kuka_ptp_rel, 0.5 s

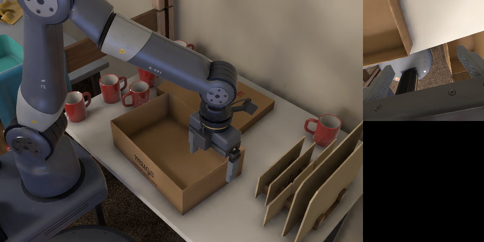R joints 52 24 91 0 65 -50, 312 -322 249, 0 1 -100, -3 -100 -1, 106. Torso joints 482. Base. Camera -147 -693 914, 51 53 -68, 72 -70 0

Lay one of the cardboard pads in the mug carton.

PTP_REL {A1 3.33, A2 8.73, A3 -12.83, A4 7.72, A5 9.64, A6 29.16}
GRIP(38.8)
